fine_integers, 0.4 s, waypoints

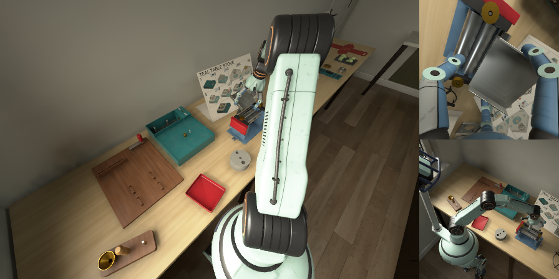R 380 -454 192, 17 1 -99, 99 -1 17, 113, tips 0 -54 151, 65 26 148, -65 26 148. Base. Camera 24 158 700, 46 -43 -77, -69 -73 0
37989,-45415,19194,21446,21352,1966,11303,0,-5360,15121,6479,2595,14824,-6505,2626,14827,0,0,0

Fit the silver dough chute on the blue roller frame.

37931,-45382,18136,21440,21351,1975,9828,0,-5352,15121,3464,1992,15032,-3589,2049,15098,15,6,5
